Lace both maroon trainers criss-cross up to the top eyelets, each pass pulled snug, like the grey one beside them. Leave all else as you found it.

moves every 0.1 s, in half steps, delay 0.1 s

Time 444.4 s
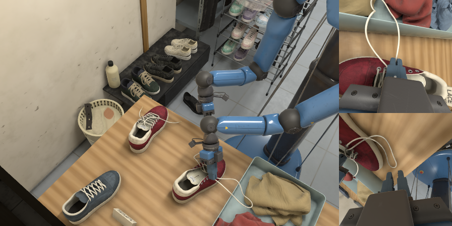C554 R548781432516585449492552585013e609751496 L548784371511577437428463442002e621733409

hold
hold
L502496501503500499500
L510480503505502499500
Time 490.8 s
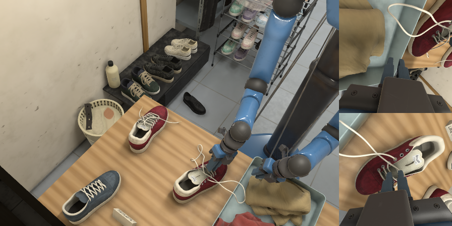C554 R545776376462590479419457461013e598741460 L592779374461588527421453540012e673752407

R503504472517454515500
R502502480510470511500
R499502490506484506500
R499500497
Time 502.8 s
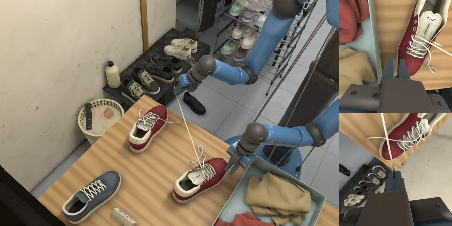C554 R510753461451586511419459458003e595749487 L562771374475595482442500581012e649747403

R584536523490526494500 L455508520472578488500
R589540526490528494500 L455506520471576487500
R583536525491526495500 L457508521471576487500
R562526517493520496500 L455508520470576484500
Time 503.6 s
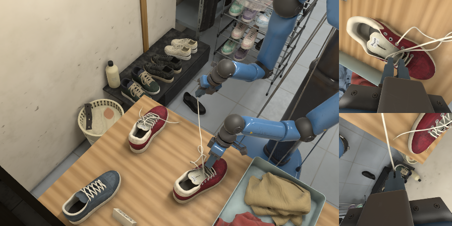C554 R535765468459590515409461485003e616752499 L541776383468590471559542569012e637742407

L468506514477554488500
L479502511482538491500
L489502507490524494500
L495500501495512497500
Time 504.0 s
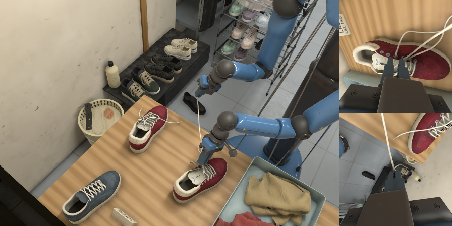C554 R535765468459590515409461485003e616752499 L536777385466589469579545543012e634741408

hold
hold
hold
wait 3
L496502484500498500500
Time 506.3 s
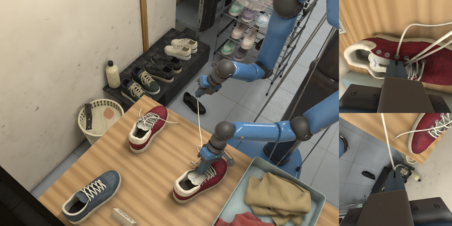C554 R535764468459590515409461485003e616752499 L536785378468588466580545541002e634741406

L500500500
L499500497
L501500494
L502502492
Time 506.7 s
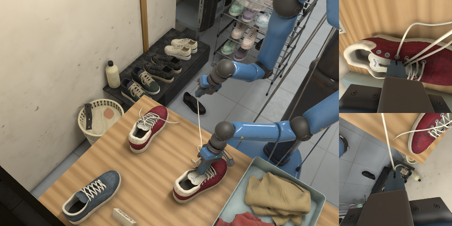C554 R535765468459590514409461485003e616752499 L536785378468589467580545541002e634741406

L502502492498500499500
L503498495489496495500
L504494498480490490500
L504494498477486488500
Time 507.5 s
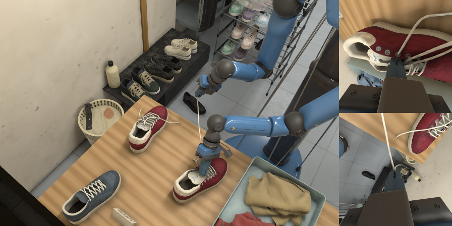C554 R535765468459590514409461485003e616752499 L537784376483581444580545540002e628738409

L508482484493504496500
L510476476
L515476467
L521482461
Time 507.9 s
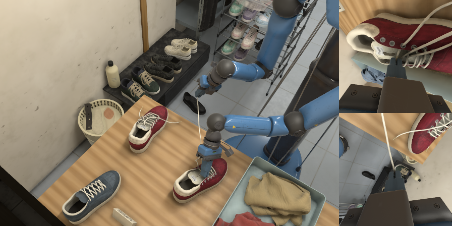C554 R535765468459590514409461485003e616752499 L539780371485579440581544537002e628737409

L523490458
L521498461
L516502470500500500511
L507502485
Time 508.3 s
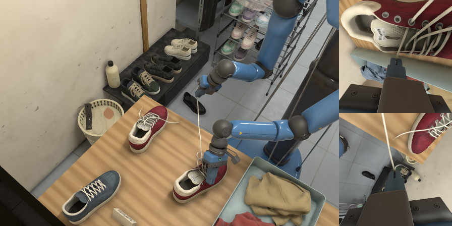C554 R535765468459590515409461485003e616752499 L544778362485579440581544538002e632740406

L503502495
hold
L500500504500498496500
L494498517510492483500
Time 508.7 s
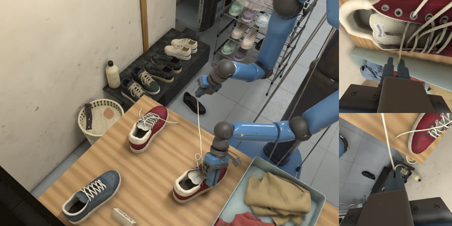C554 R535764468459590514409461485003e616752499 L544779362486579440582543538013e632740406

L487498529521488473500
L481504531519496484500
R499500502498500499500 L482512526514508499500
L485512524514514511500
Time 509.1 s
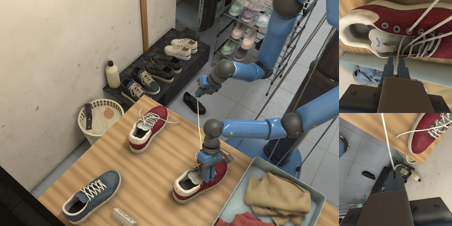C554 R535765468459590514409461485003e616752499 L541780367498586450585529545013e622733405

L489506519516516517500
L493506515516516519500
L494504510516514519500
L496500507512508512500
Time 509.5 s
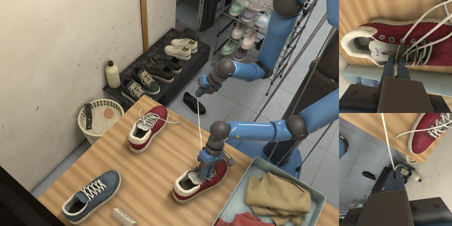C554 R535764468460590514409461485003e616752499 L539781372479591463586535538013e629738404

hold
hold
L500500500
hold
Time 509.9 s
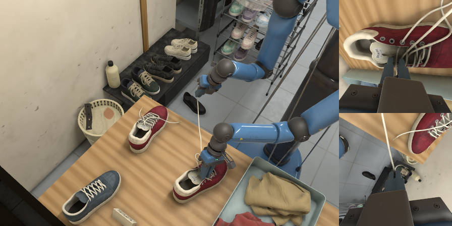C554 R535765468460590514409462485003e616752499 L539781372478591465585536538013e630739404

hold
hold
hold
L500500500
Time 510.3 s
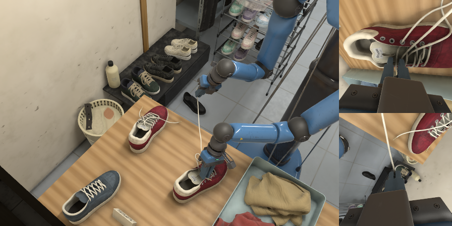C554 R535764468460590514409462485003e616752499 L539781372478591465585536538013e630738404

hold
hold
hold
L503500499497488501500
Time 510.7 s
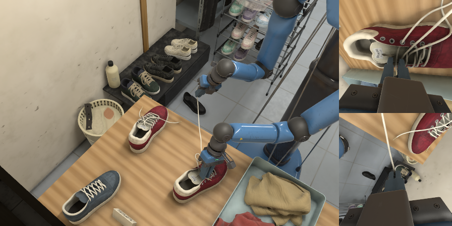C554 R535764468460590514409462485003e616752499 L539781372478591465585536538013e630738404

L505502499496476502500
L504504500496472502500
L501502498497474501500
L501502498500484500500
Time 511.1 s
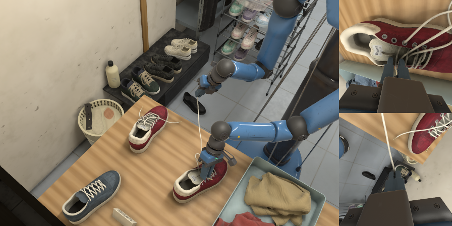C554 R535764468460590514409462485003e616752499 L539782372483590460577538551013e629738405

L500500500
hold
L500500500500500500487
hold
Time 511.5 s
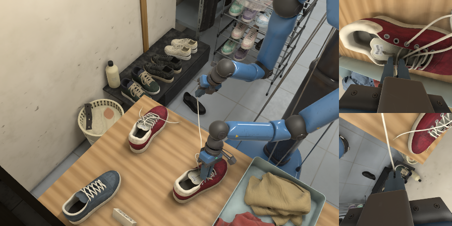C554 R535764468460590514409462485003e616752499 L539782371485590459575537555013e627737405

hold
hold
hold
hold
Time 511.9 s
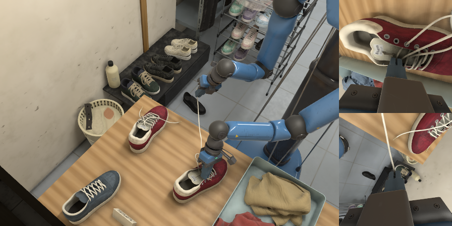C554 R535764468460590514409462485003e616752499 L539782371485590459575538555002e627737405

L502498501
L504494500
L507488500
L515482495
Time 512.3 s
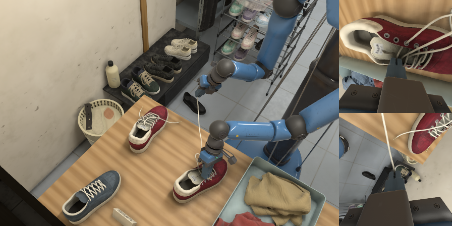C554 R535764468460590514409462485003e616752499 L540781371485590459575538555002e628737405

L520482491
L512488491
hold
hold
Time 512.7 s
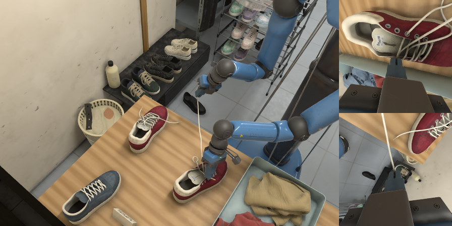C554 R535764468460590514409462485003e616752499 L543778370485590459575538555002e630738404

hold
hold
hold
L502500501
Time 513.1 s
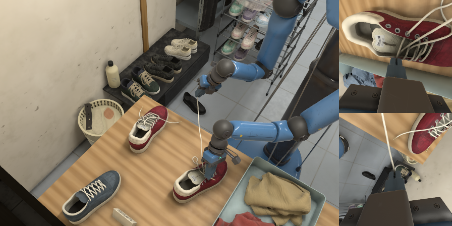C554 R535764468460590514409462485003e616752499 L543778370485590459575537555002e630738404

L515488490494500499500
L538470472483502494500
L561456450477500488500
L575450433479498488500
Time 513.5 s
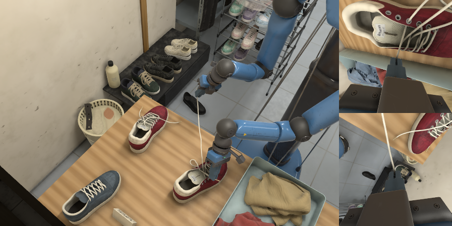C554 R535765468460590514409462486003e616752499 L550773364488586450577540550002e634741404

L581454420487498490500
L582464414497498493500
R489498495502496501500 L581472409505498499500
R470496489502490501500 L578476407508498502500
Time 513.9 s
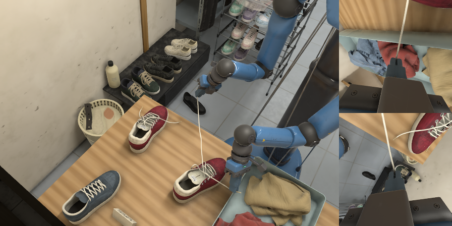C554 R535764468460590514409461485003e616752499 L566765348493584446578538549002e641744401

R441492481502482501500 L577480408509500505500
R413488473503472502500 L577480408508502507500
R396484467502466504500 L574480412506502506500
R388482465504464505500 L571480414503502507500
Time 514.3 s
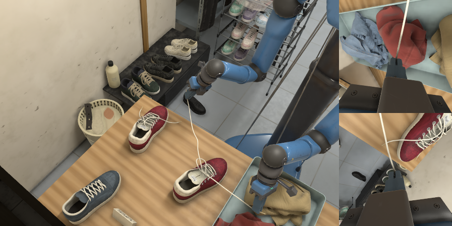C554 R520762463457590508413461469003e607751494 L583760328488587452577538551002e649746394

R399484469506468506500 L562484425501502505500
R420484477503476507500 L550490441500500504500
R440484487501482505500 L538494457500500504500
R456484495502488504500 L530496469501500503500
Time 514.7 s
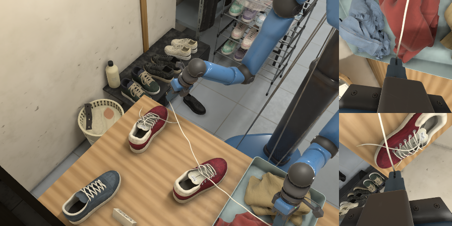C554 R500759457453588501423459451003e591748487 L595757313484587454576541551002e654746389

R473488498501492503500 L520498479502500501500
R488494500 L509498489
hold
hold
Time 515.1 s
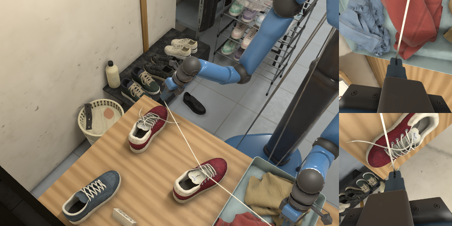C554 R494757456451587499426459447003e586746486 L599757309483588455576541551002e655746387

hold
hold
hold
hold
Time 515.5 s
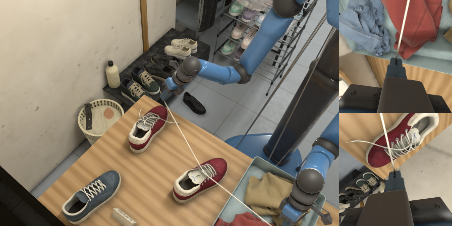C554 R495757456451587499426459447003e586746486 L599757309483587455575541551002e655746387

hold
hold
hold
hold
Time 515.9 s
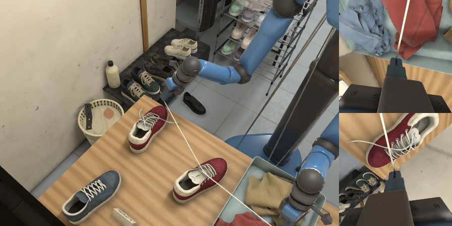C554 R495757456451587499426459447003e586746485 L599757309483587455575541551002e655746387

hold
hold
hold
hold
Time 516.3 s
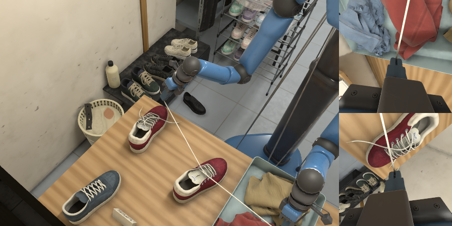C554 R495757456451587499426459447003e586746486 L599757309483587455575541551002e655746387

hold
R520504505499506497500 L512506519502494501500
R548510510498514496500 L525512543503486502500
R578518514496522495500 L540520569508476502500
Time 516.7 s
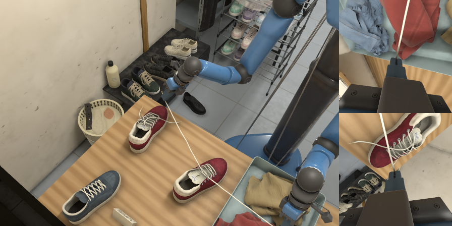C554 R498758457453588501424459449003e587746486 L600758312484588455573541554002e656746388

R601524519494530494500 L552524588510470503500
R613528522495534492500 L558528601508466502500
R612528519492538493500 L555530601509462505500
R594524503484544495500 L536530594515454514500
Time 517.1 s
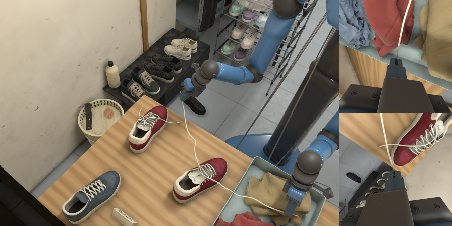C554 R520763461457590507413461470003e602751491 L612764331492590457557539572002e666751400

R573520484477552495500 L513528587523448523500
R549514462468562495500 L486526573531442533500
R530508446460570497500 L467524562538438537500
R519504437458572496500 L457522556544434536500
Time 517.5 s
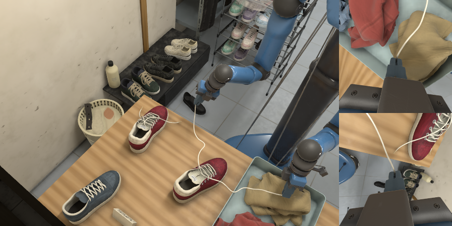C554 R535767455463593505410463525003e611752495 L612770351487596474509528596002e675752409

R515502437457574493500 L453520554546434532500
R513500436457574490500 L455518552549434527500
R513500436461576488500 L457518551551434524500
R515500437463576484500 L457518551552434518500
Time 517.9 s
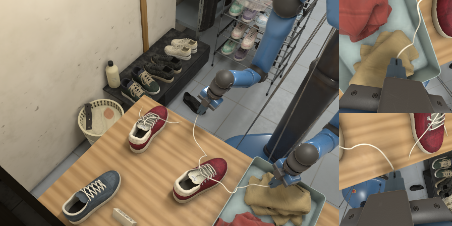C554 R537768442468595496434481572003e608751492 L603774361476597496463495593002e674752408

R515502437464576483500 L458518550554436512500
R513502436466576482500 L460516546554442507500
R512502435469576481500 L465514539549448504500
R505506433471578482500 L473510528537462501500
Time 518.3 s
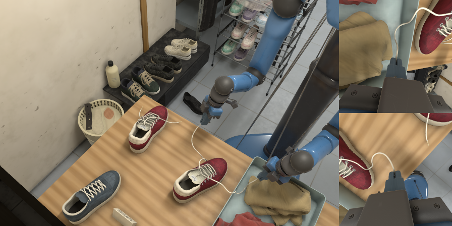C554 R541768428476596488484509598003e603750487 L595778372465592519428461558002e673752408

R498510431472578485500 L484506518521478501500
R486516426473576491500 L493502508510490499500
R475520426475572494500
R464526429477564500500
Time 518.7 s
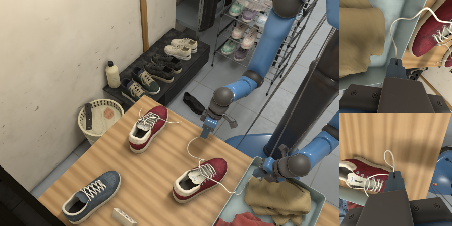C554 R538772410476595481548528583003e598748478 L592779375462588527421454540002e673752407

R456528429478556505500 L500500500
R454528433478552510500
R457528436478546510500
R466522451481534507500
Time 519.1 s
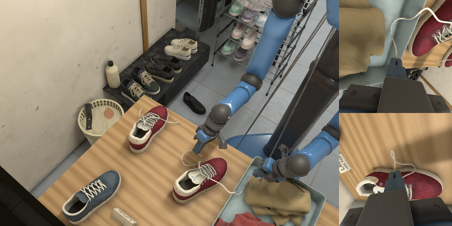C554 R530778397465591479572541557003e596746472 L592779375462589527421454540002e673752407

R476514467487524506500
R487506483493512503500
hold
hold
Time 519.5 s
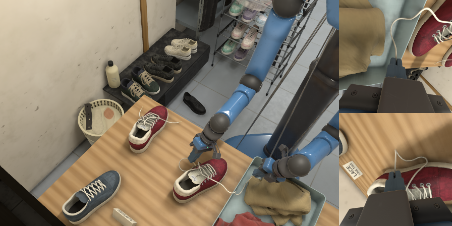C554 R525780390459588477578547542003e594744468 L592779375462589527421454540002e673752407

hold
hold
R501500503510506506500
R501498503519514511500
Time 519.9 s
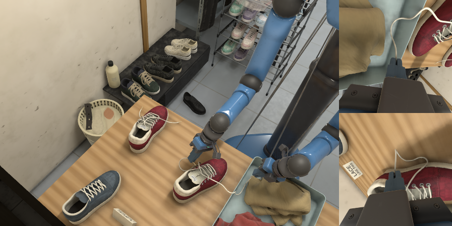C554 R525780390458588478578547542003e594744468 L592779375462589527421454540002e673752407

R502494501522516513500
R502494501523516512500
R504496500523516512500
R504496500523514512500
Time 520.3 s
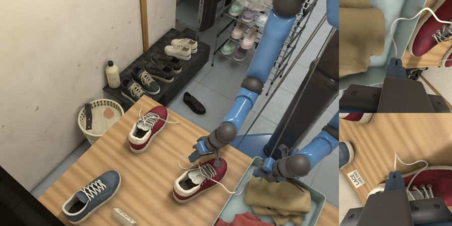C554 R526780391449586499578547541003e594741462 L592779375462589527421454540002e673752407

R502496501522514513500
R503496499521514512500
R504498498514510508500
R501502494
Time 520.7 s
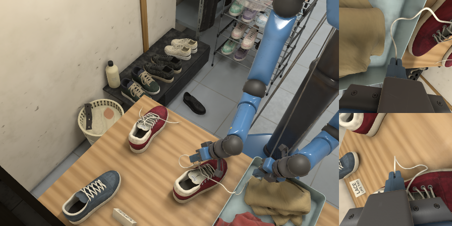C554 R526779390442579519578548540003e594736452 L592779375462589527421454540002e673752407

R501504494
R501504494
R501504494
R502502492498498499500
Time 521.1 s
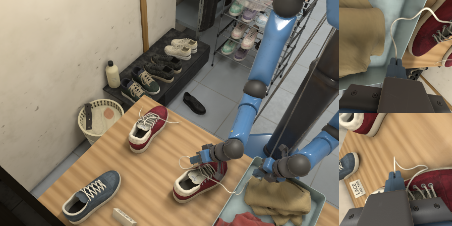C554 R527780389442579519578548540003e594735451 L592779375462589527421454540002e673752407

R503502490491494495500
R503504490486492492500
R502504492488492493500
R502502492
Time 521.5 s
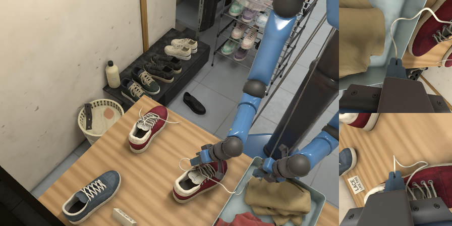C554 R527781387445583511578547540003e594737453 L592779375462589527421454540002e673752407

R503500490
R503500490497498498500
R501504494487492494500
R499504497478488489500
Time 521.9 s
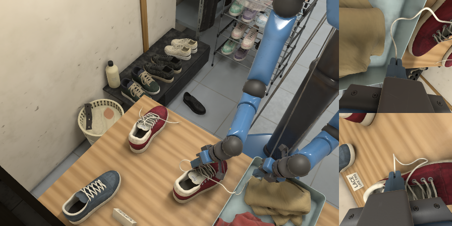C554 R528781385446584507578547541003e594736453 L592779375462589527421454540002e673752407

R499502502484492492500
R499502502495496497500
hold
R500500500
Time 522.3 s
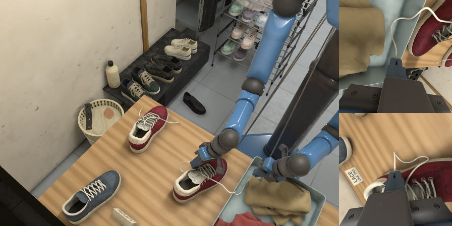C554 R527782385449586497578548541003e594739458 L592779375462589527421454540002e673752407

hold
hold
hold
R500500500500500500510
